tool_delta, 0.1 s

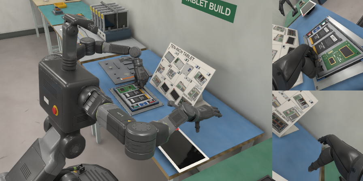R 332 773 923, 37 91 20, 72 -42 55, 96, tips 15 -12 123, 21 106 124, 4 106 125, -13 107 122, -28 104 102. L 21 863 1359, -8 100 6, -47 -9 88, 2, tips 17 -34 106, 18 -57 108, 7 -44 65, -10 -42 59, -21 -41 53. Base. Camera 878, 0 55 84, 100 -1 0

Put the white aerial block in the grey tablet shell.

R500500500t500500500 L500500501500500500502t500501500i500499500m500500500r500500500l500500500 B500500500
